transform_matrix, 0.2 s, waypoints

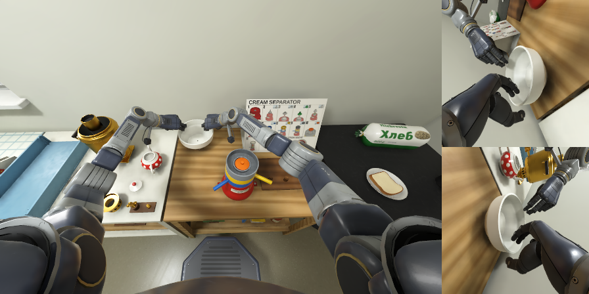R 702 46 123, 57 2 -82, -3 100 0, 40, tips 15 19 124, 23 74 126, 6 74 125, -10 40 66, -22 39 60. L 696 244 124, 57 2 -82, -3 100 0, 40, tips 15 -19 124, 24 -74 125, 7 -74 125, -10 -40 66, -21 -39 60. Base. Head 0 52. Camera 110 1 713, 61 0 -79, 0 -100 0
right matrix: -0.819 -0.033 0.573 0.702 -0.028 0.999 0.018 0.046 -0.573 -0.002 -0.819 0.123; gripper: 0.040; thumb: 0.015 0.019 0.124; index: 0.023 0.074 0.126; middle: 0.006 0.074 0.125; ring: -0.010 0.040 0.066; little: -0.022 0.039 0.060
left matrix: -0.821 -0.035 0.570 0.696 -0.029 0.999 0.019 0.244 -0.570 -0.001 -0.822 0.124; gripper: 0.040; thumb: 0.015 -0.019 0.124; index: 0.024 -0.074 0.125; middle: 0.007 -0.074 0.125; ring: -0.010 -0.040 0.066; little: -0.021 -0.039 0.060
base: 0.000 0.000 0.000
head: -0.001 0.909

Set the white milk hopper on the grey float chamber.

right matrix: -0.819 -0.033 0.573 0.702 -0.028 0.999 0.017 0.046 -0.573 -0.002 -0.820 0.123; middle: 0.006 0.074 0.126; ring: -0.010 0.040 0.067; little: -0.021 0.039 0.060
left matrix: -0.822 -0.035 0.569 0.696 -0.029 0.999 0.019 0.244 -0.569 -0.001 -0.822 0.125; ring: -0.009 -0.040 0.066
head: 0.002 0.908
